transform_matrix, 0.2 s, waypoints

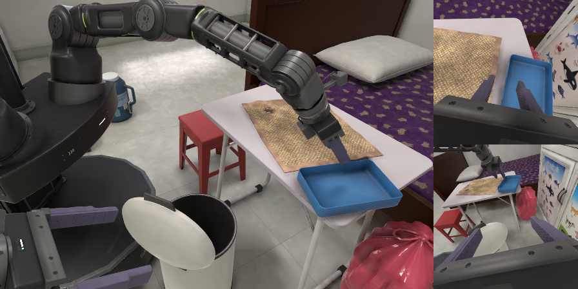R 469 -329 706, 56 67 -50, 77 -64 0, 110. L 809 73 629, 53 25 -81, 42 -91 0, 50. Camera 656 -536 1082, -18 76 -62, 97 24 1
right matrix: 0.318 0.767 0.556 0.469 0.380 -0.641 0.667 -0.329 0.868 -0.001 -0.496 0.706; gripper: 0.110
left matrix: 0.736 0.420 0.530 0.809 0.341 -0.908 0.245 0.073 0.584 0.000 -0.811 0.629; gripper: 0.050

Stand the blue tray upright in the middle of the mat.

right matrix: 0.317 0.768 0.556 0.469 0.380 -0.640 0.668 -0.329 0.869 0.000 -0.495 0.706
left matrix: 0.736 0.417 0.533 0.810 0.338 -0.909 0.245 0.074 0.586 0.000 -0.810 0.617
